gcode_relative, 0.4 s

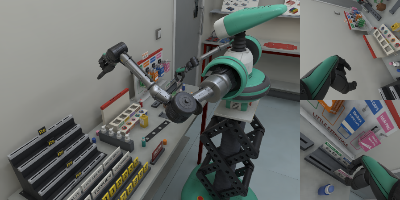R 499 -372 880, 10 -14 -98, 99 -1 10, 12, tips 15 33 124, 24 60 125, 6 60 125, -10 40 66, -21 39 60. L 536 452 1250, 64 27 -72, -38 92 1, 24, tips 15 -20 124, 15 -74 126, 6 -43 74, -10 -40 66, -21 -39 59. Base. Camera -173 1158 1675, 46 -73 -51, -86 -52 -3

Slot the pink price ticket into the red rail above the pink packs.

T1 G91 G1 X0.1 Y-0.1 Z-7.1 A0.0 B0.0 C0.0 S0.0
T1 M100 (thumb) 0.2 4.7 0.0
T1 M100 (index) 0.1 -7.1 0.2
T1 M100 (middle) 0.0 -6.2 0.1
T2 G91 G1 X0.0 Y0.0 Z0.0 A0.0 B0.0 C0.0 S24.0
